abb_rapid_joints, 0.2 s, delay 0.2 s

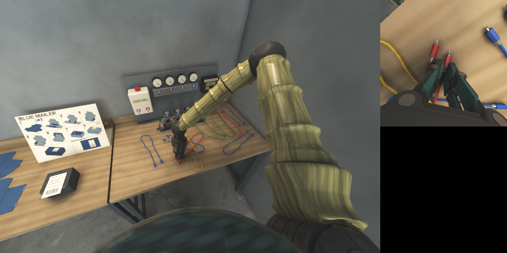R joints 112 25 36 113 -80 -40 -59, 630 -104 20, -5 6 -100, 76 65 0, 12. Torso joints 758. Base. Head -17 44. Camera 129 -24 760, 69 -21 -69, -29 -96 0
MoveAbsJ [111.5,25.1,35.8,112.7,-80.2,-39.9,-59.0], vmax, fine, tool0;
g_MoveTo 12.4;
Set_torso [757.8];
Set_base [0.0,0.0,0.0];
Set_head [-16.9,43.9];

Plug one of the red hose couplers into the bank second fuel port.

MoveAbsJ [114.0,24.0,38.6,113.5,-76.9,-42.5,-58.6], vmax, fine, tool0;
g_MoveTo 0.0;
Set_torso [756.9];
Set_head [-16.8,43.9];
